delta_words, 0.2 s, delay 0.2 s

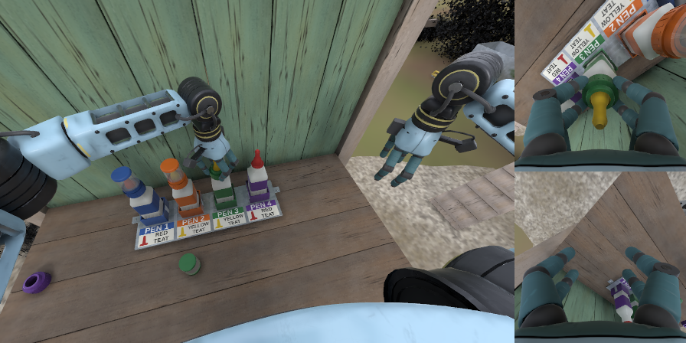R 328 373 305, -1 100 0, -49 0 -87, 67, tips 19 -42 131, 19 42 131, -19 42 131, -19 -42 131. L -112 434 344, 0 100 0, -89 0 45, 31, tips 18 24 131, 19 -23 130, -19 -24 131, -19 23 130. Base. Camera 613, 0 79 61, 100 0 0

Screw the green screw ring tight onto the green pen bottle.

R right 0 tipaway 0 open 1t500499500i500500500m500500500r500500500 L left 1 down 2 cw 60 close 15t500493498i501510497m501513496r501490497 B500500500
